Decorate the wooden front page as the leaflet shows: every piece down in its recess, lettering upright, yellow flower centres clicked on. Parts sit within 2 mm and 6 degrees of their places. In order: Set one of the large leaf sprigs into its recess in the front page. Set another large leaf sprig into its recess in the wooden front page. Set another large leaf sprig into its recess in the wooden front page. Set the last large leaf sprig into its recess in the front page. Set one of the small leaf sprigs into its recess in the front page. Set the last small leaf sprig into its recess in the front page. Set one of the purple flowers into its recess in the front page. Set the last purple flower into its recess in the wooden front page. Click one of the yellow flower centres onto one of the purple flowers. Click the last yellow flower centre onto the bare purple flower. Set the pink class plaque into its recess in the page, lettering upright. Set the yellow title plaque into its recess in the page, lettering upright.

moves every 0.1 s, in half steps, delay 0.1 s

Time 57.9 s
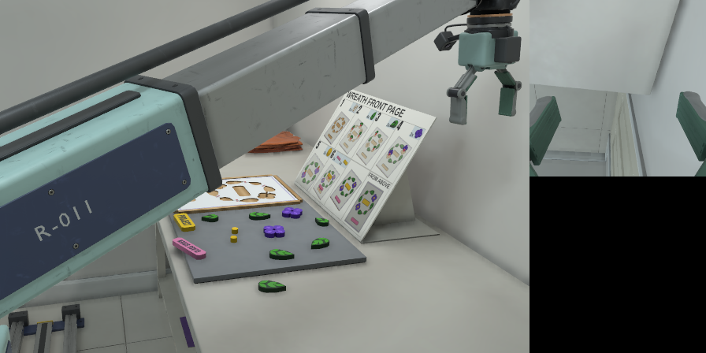C517 R584538462507600498588495547096e563488447

hold
R491506504502498501500
R478516509504496502500
R458532517507492504500
R436548524510486507500
R420560529514480512500
R410568533519474516500
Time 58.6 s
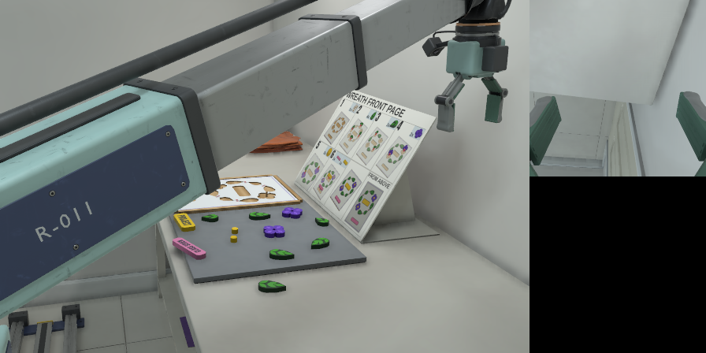C517 R579542464505600501587495550096e558492447

R407572534522472518500
R408570536523470521500
R410570535522468522500
R416566534522468522500
R417566532521468524500
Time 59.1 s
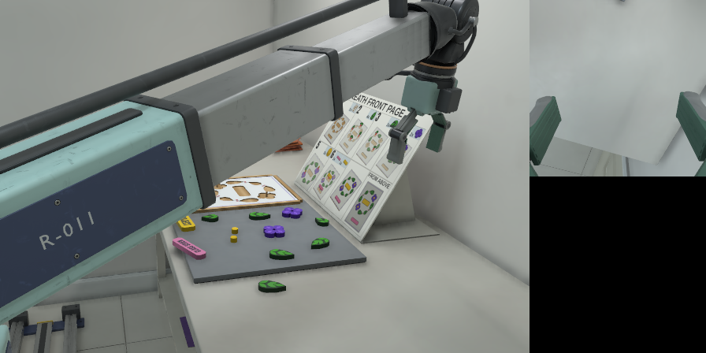C517 R560556471490598515575497566096e548506445

R417566532520468526500
R416568534520468528500
R414572537518466527500
R412576536516468526500
R409580537513470527500
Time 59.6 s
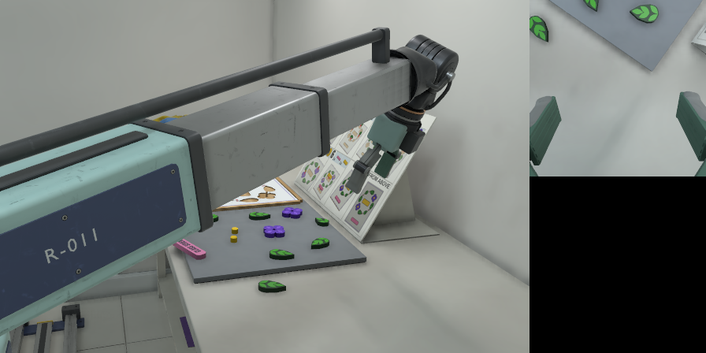C517 R542571478468592524558499581096e543522447

R413582534512474526500
R418582534509478522500
R431574530506484514500
R446564522504490509500
R466542514
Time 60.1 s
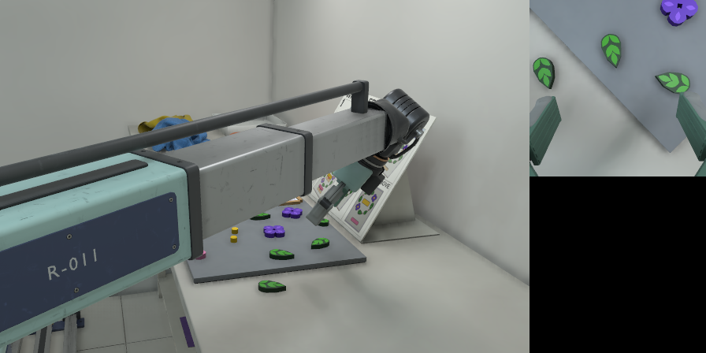C517 R524588486449582524542500591096e537542454

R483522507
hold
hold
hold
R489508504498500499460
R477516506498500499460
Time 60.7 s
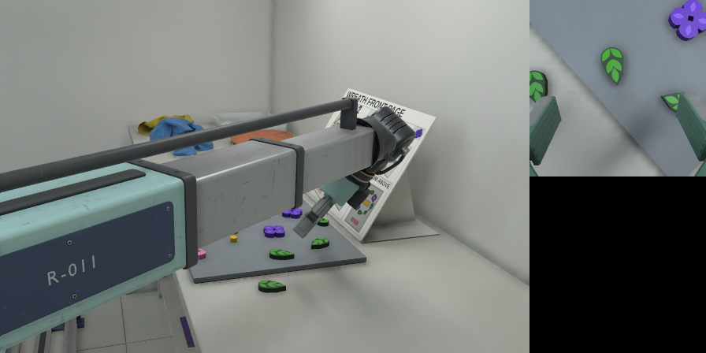C517 R520593488447581523540500592096e534547455

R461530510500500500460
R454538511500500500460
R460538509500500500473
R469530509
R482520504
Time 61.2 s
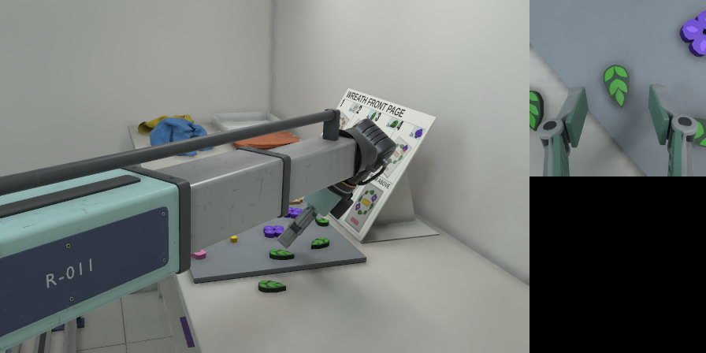C517 R512600490447582523540500592047e528552457

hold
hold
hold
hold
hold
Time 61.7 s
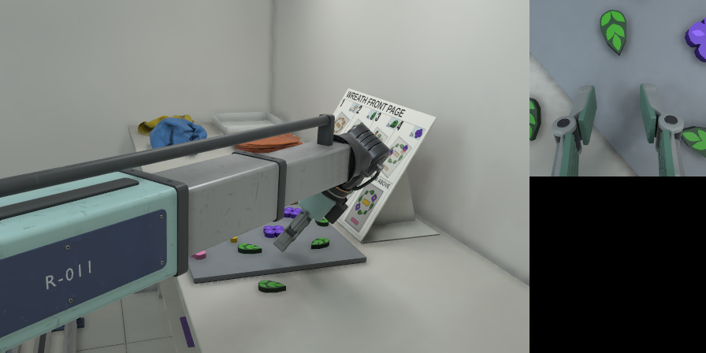C517 R510601490447582523540500592039e526554457

hold
R483496507
R464496513
R436496524
R422498530
R425500529
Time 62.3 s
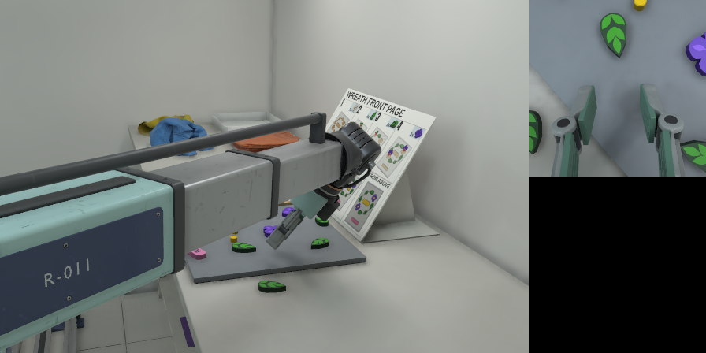C517 R506601492447582523540500592039e521554459

R436502524
R463504515
hold
hold
R498500499
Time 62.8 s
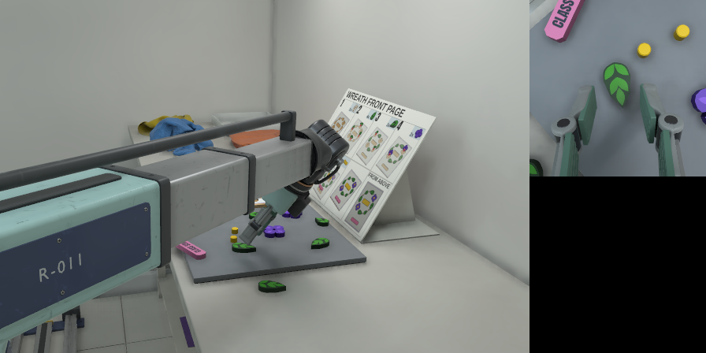C517 R494601497447582523540500592039e511554462

hold
hold
hold
R479512510
R461524516
R455530518
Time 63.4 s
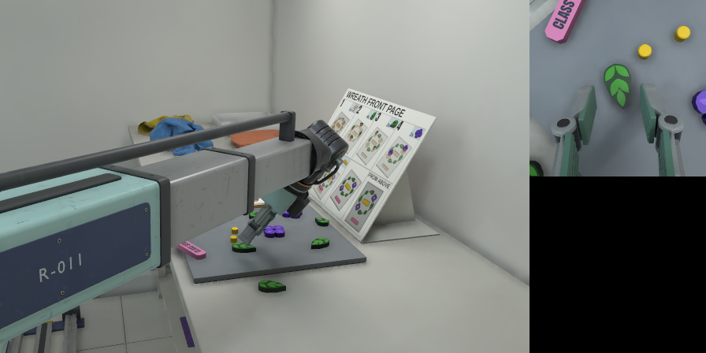C517 R493602497447582523540500592039e510554462

R470528511
R487518504
R495510502
hold
hold
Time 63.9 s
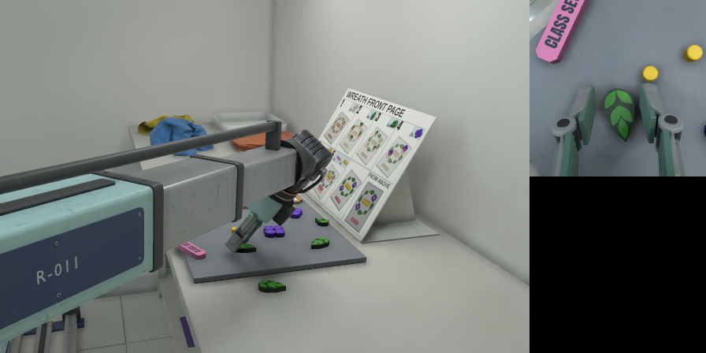C517 R487607499447582523540500592039e505558464

R500502500500500500487
hold
hold
hold
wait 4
R500480504
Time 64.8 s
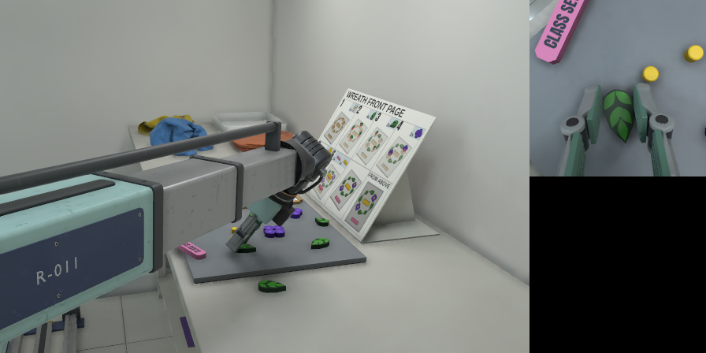C517 R487607499447582523540500592028e505559464

R496460512500502500500
R490448542500512500500
R482450576500522500500
R474464608500534500500
R471478624500542500500
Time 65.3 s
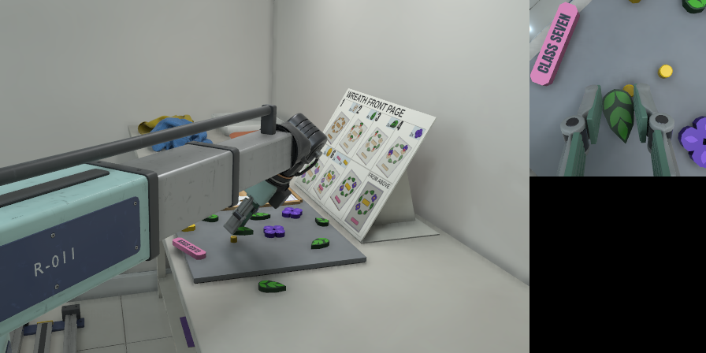C517 R485599507449582527547500588028e503553468

R467490627502546501500
R469494623502550501500
R470498617502550501500
R472498613500550500500
R473500612501550498500
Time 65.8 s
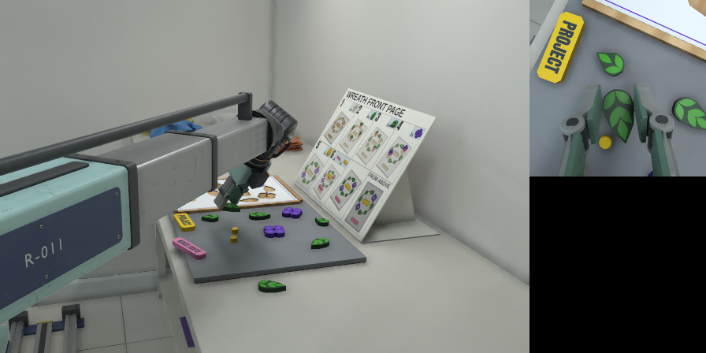C517 R479597533460582542574501568028e493550484

R471500611501550498500
R470500613503550499500
R470500617502548501500
R468500625502548501500
R468504630500546500500
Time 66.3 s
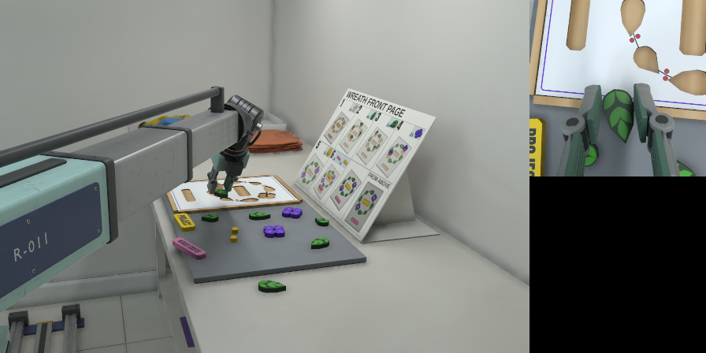C517 R473597557478582553593500538028e480550500

R466512629500542500500
R469520619500534500500
R478532588502524501500
R487538552
R496532521
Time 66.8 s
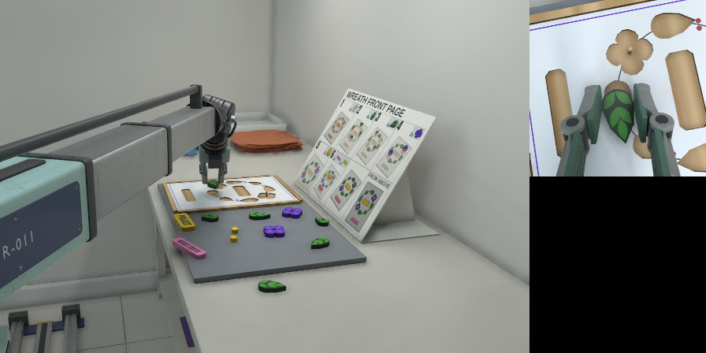C517 R467601581492582557599500513028e467553523

hold
hold
hold
hold
R499504502
R499508502498500499500
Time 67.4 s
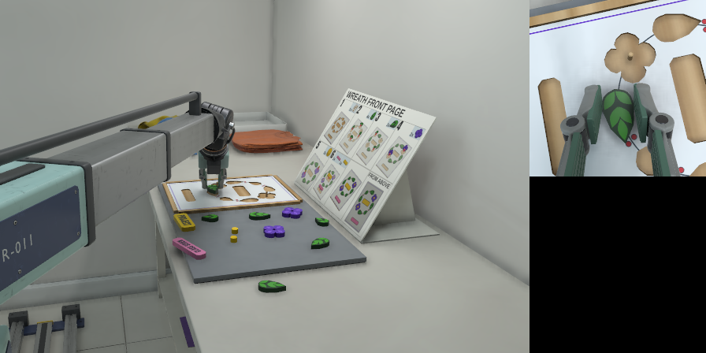C517 R467604582493581558599501512028e466557525

R499512502
R500514500
hold
hold
hold
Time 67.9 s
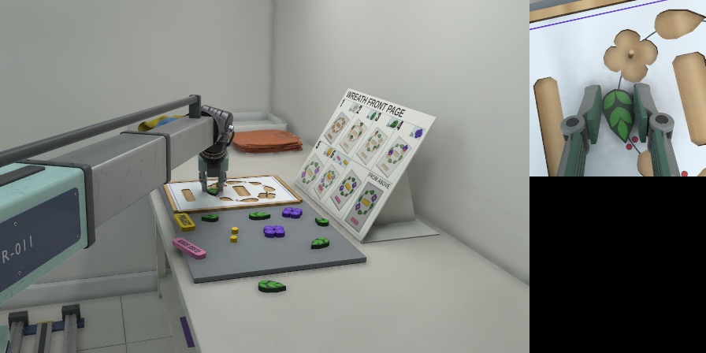C517 R467606582493582557599500512028e466558525

R500500500500500500504
hold
hold
hold
R500498500
R500482500
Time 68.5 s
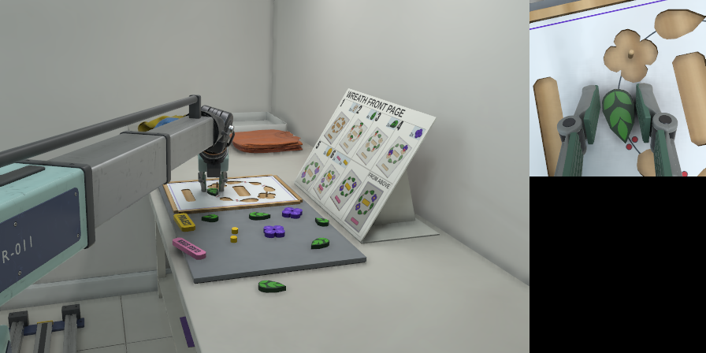C517 R467606582493582557599500512032e466558525

R501460494500504500500
R506438471500510500500
R514428442500518500500
R524440409500526500500
R530456387500532500506
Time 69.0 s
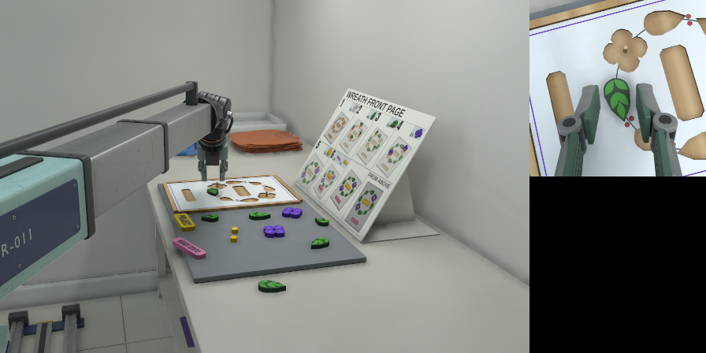C517 R468596577497582558600500505032e465551522

R533476373500536500500
R535490370500538500500
R536496368498542499500
R535500370498544499500
R533500373498546499500
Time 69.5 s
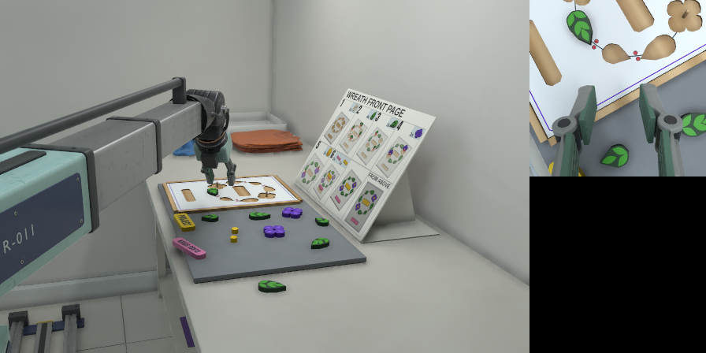C517 R475592550512582556598500479038e463546497

R532500375500548500500
R532500379500548500500
R530500383500548500500
R531500386498548499500
R529500389497548501500
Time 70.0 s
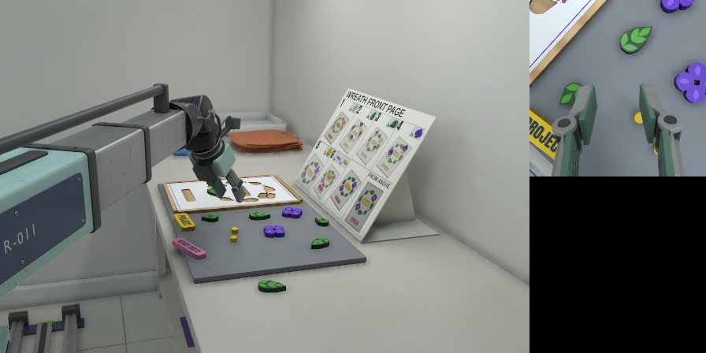C517 R482592525530582549585500447038e459546474

R529500389497548501500
R528500391499548502500
R528500391500548500500
R528500391500548500500
R530500392498548499500
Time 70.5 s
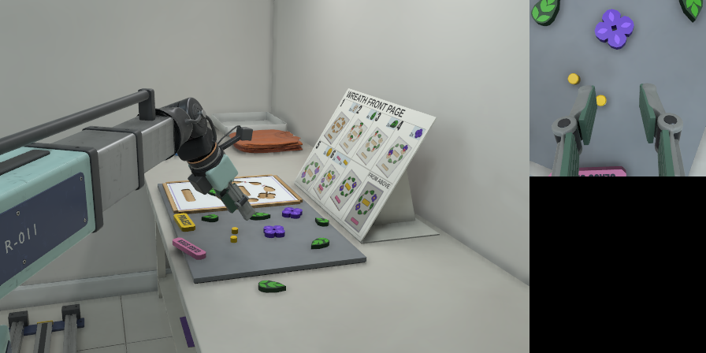C517 R488592501544582535562501421038e456545458

R531500390498548499500
R531500390498548499500
R532500388499548502500
R533500387499548502500
R533500382499546502500
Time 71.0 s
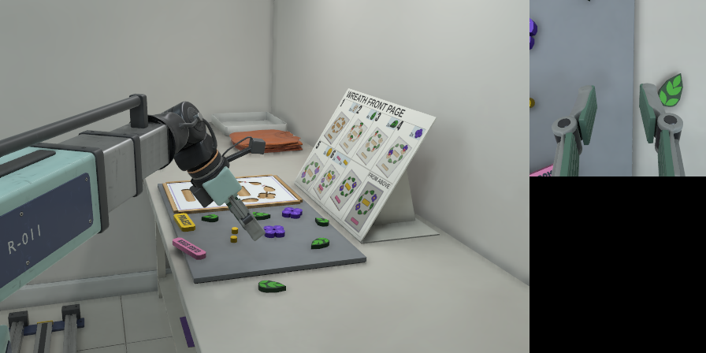C517 R494592478553583518531500405038e457545445

R535500379498546499500
R536500375498546499500
R537500373500546500500
R536500370500544500500
R536500370499542502500
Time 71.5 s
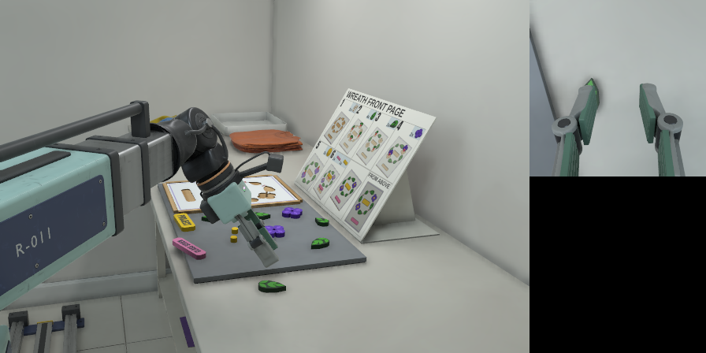C517 R501592452556583499498501400038e461545431

R536500370499540502500
R535502377499534502500
R534504385500530500500
R527510406498522499500
R519512431498514499500
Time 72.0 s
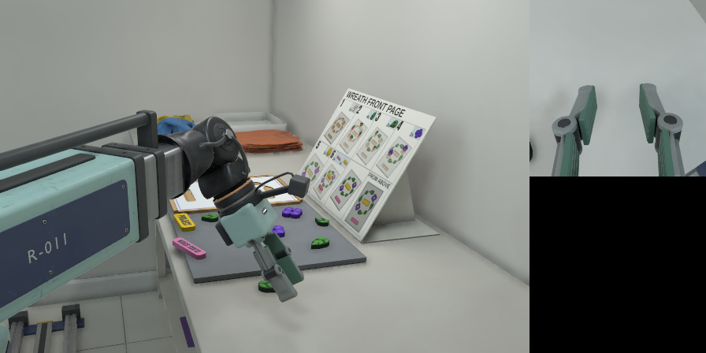C517 R509592426553584485472501404038e467545414

R511510461
hold
R503502495500502500500
R500500500
hold
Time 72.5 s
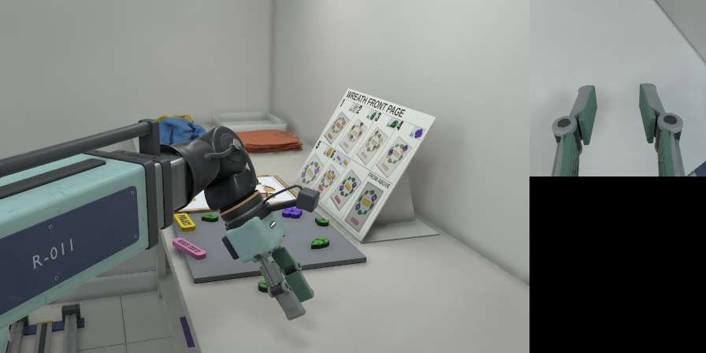C517 R511594419552583482468500405038e469547407

hold
B500503500
B500514500
B500528500
B500543500
B500554500
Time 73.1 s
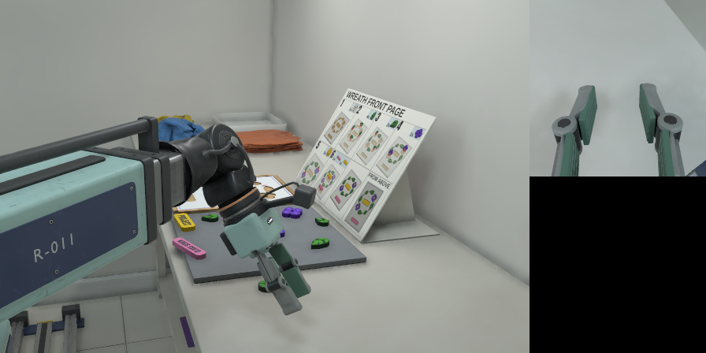C517 R509594424552583482468500405038e468546412

B501561500
B501563500
B500561500
B500555500
B500545500
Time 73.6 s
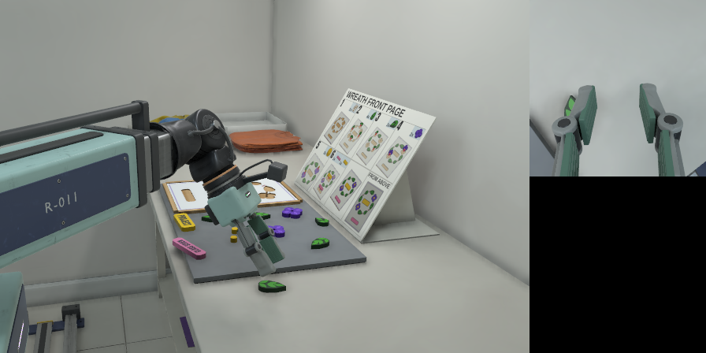C517 R500594453552583482468500405038e459546441

B500532500
B500517500
hold
hold
hold
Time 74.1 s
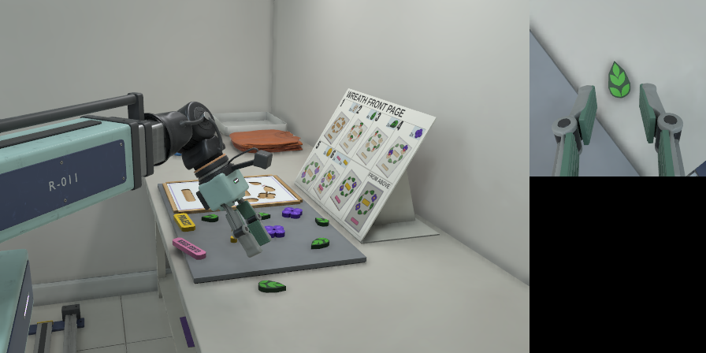C517 R496594467552583482467500405038e455546455

hold
hold
R500520500
R499538502
R499554502
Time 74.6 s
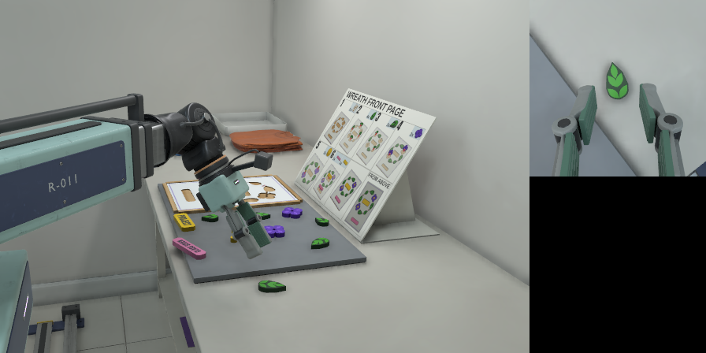C517 R496595467552583482468500405038e455547455

R499552502
R499536502
hold
R500506500
hold
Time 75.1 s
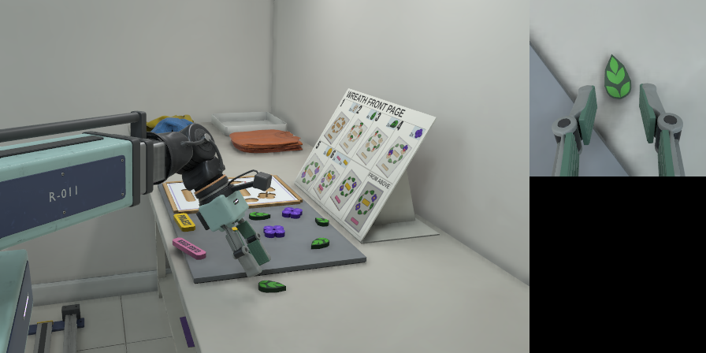C517 R496603467552583482468500405038e455554455

hold
hold
R516514495
R529528492
R531536491
R522532493
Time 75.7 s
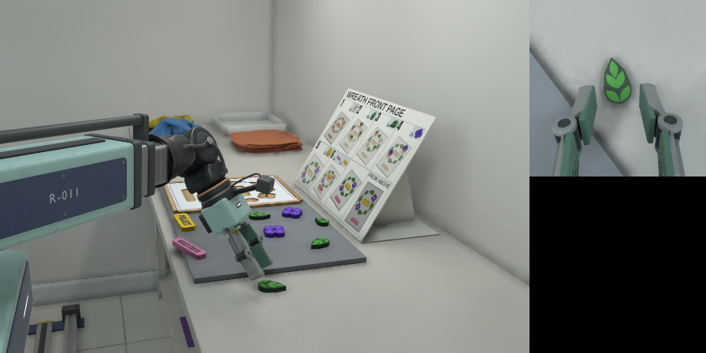C517 R498605467552583482468500405038e456556455

R509522496
hold
R500504500
hold
R500502500500498500487
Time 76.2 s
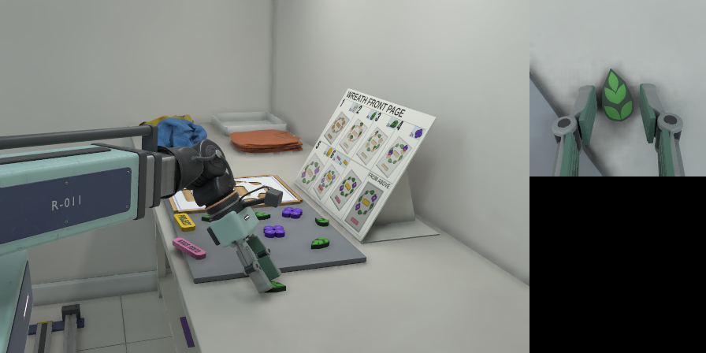C517 R501610466552583482468500405038e458559454

hold
R500500500
hold
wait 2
R500480500
R500460504
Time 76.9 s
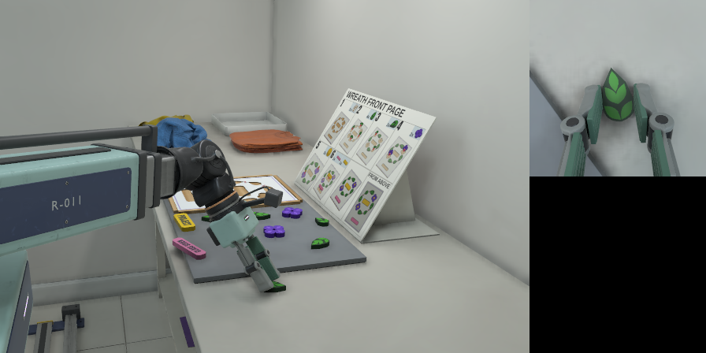C517 R501610466552583483468500405028e458559454

R501438530500490500500
R501434561500480500500
R500446597500466500500
R499464621500456500500
R500482632500446500500
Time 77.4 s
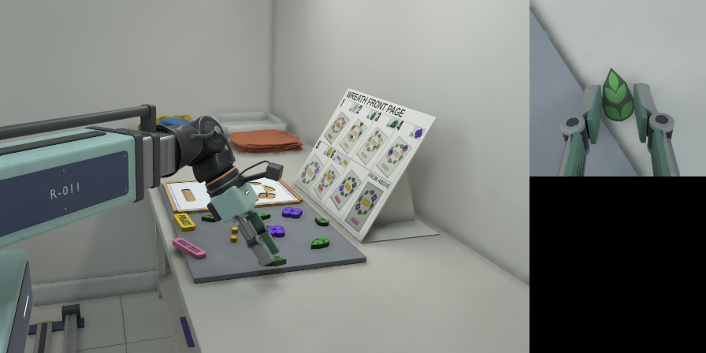C517 R501599474554583488477500403028e458551459

R500492637500438500500
R500496637500432500500
R500498637500428500500
R500500637502424501500
R501500635503422499500
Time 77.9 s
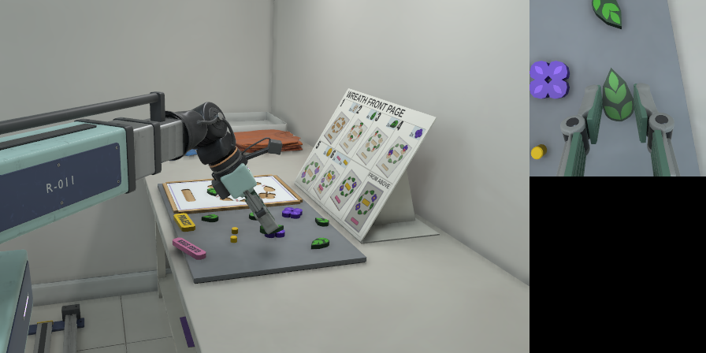C517 R501597502554584511521499402028e459549473

R503500636503420499500
R503500636503418499500
R504500639502418501500
R504500639502420501500
R504500639502422501500
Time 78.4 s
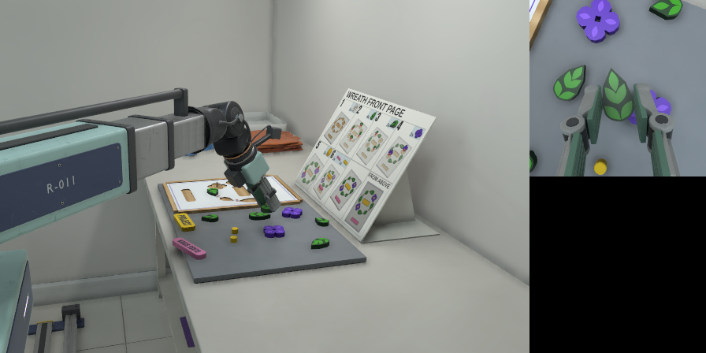C517 R501597531539584539571500430028e468549486

R505500637500424500500
R506500640500426500500
R506500640500430500500
R505502641502434501500
R504504639502440501500
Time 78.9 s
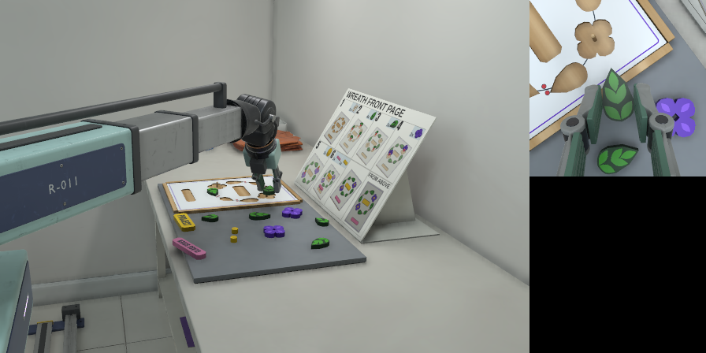C517 R502597560513584553597500477028e483549508

R502514633502450501500
R501524622502460501500
R500536588500474500500
R501540552
R501532521
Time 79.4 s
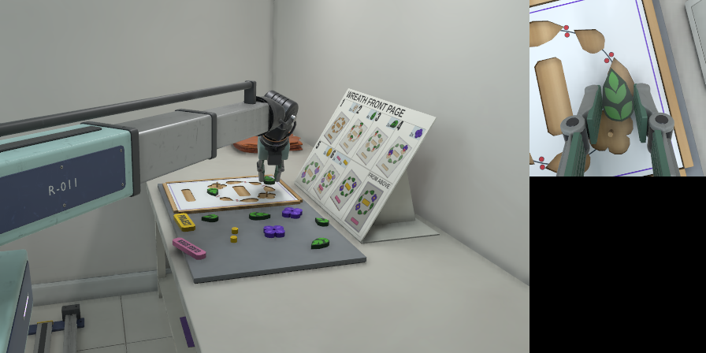C517 R503600587493583555599501511028e495552533

R500518504
hold
hold
hold
hold
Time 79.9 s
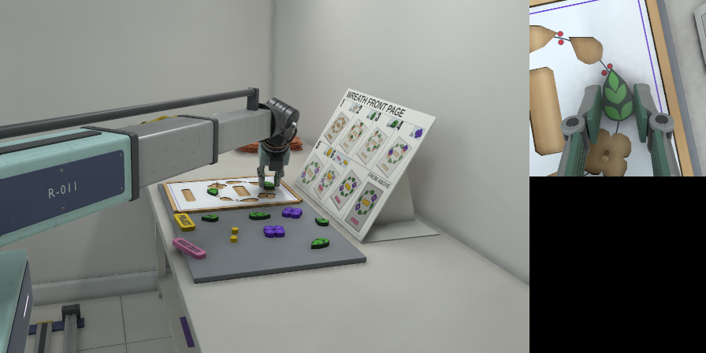C517 R503604589492583555599500513028e496556536

hold
R500502500
R500506500
R501510498
R503512499
hold
R500504500
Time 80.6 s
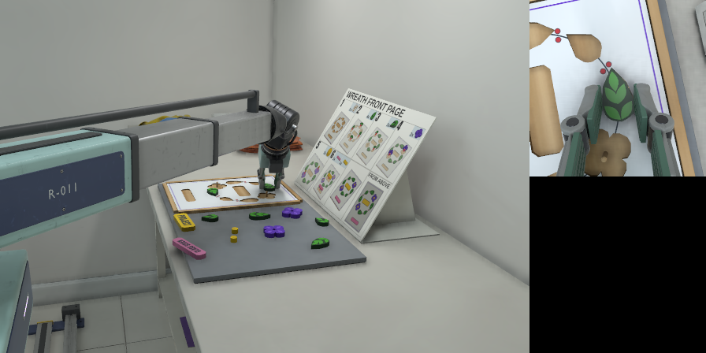C517 R503606589492583555599500513028e496557536

hold
hold
hold
R500500500500500500505
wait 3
R500498500
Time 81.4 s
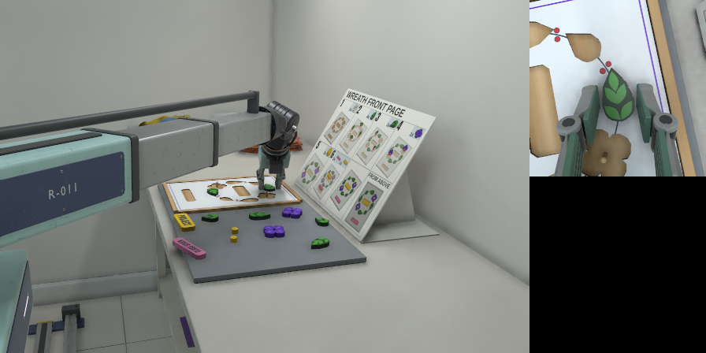C517 R503606589492583555599500513033e496557536

R501482498500502500500
R502466492
R509454464500508500500
R519454431500514500500
R528464400500522500500
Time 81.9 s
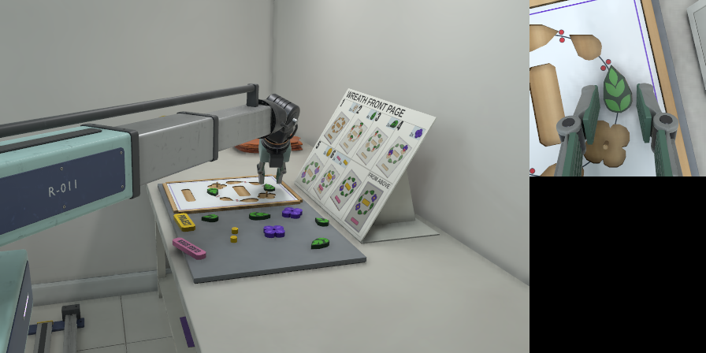C517 R504601586494583555599500511033e496553534

R531476381502526501506
R535488374503530499500
R535496370501534498500
R534500371500536500500
R534500371500538500500
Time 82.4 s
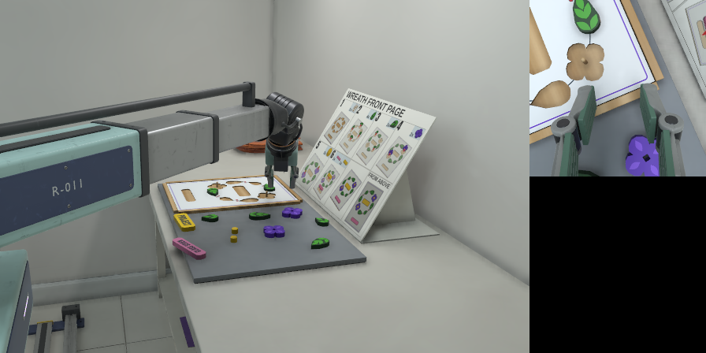C517 R511597561505583556600500490039e495549511

R534500371500538500500
R536500372500540500500
R534500371500540500500
R536502372500538500500
R534502371501536498500
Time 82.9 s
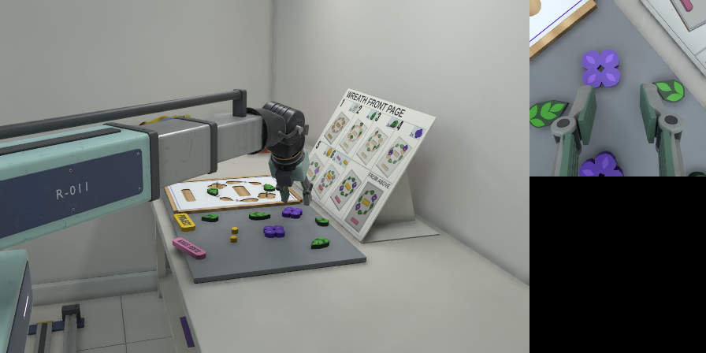C517 R518597534520583552593501463039e492549486

R535504374499532497500
R532508379498528499500
R532514388498524499500
R524522413500518500500
R516526441500512500500
